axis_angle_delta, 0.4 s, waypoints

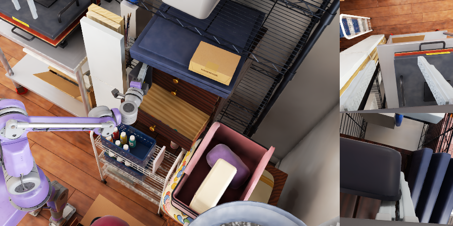R 554 -350 1169, 96 28 -5, 1 15 99, 3. L 481 177 1244, 0 0 -100, 0 100 0, 80. Camera -185 -774 2251, 48 18 -86, 49 -87 9

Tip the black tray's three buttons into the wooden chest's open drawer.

right position: -0.2 -5.0 -2.3; rotation: 1.00 -0.06 -0.01 17.3; gripper: 0.4
left position: 0.0 0.0 0.0
